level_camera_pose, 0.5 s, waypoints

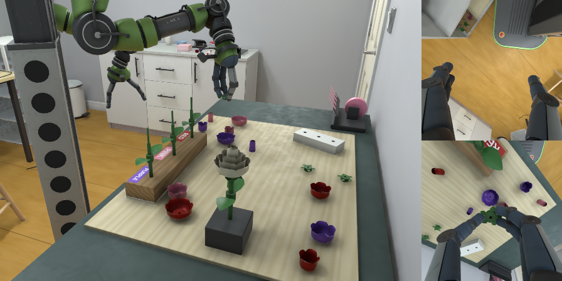R 45 296 978, 0 100 1, -44 -1 90, 19, tips 0 -22 146, 12 14 147, -12 14 147. L -351 440 1344, 14 99 5, -93 15 -32, 126, tips 0 75 145, 12 -74 147, -12 -74 147. Base. Camera 1308, 0 42 91, 100 0 0
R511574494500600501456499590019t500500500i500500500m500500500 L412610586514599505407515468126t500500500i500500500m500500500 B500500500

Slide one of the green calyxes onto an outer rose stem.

R490561480500600501474499596004t500508498i500493497m500493497
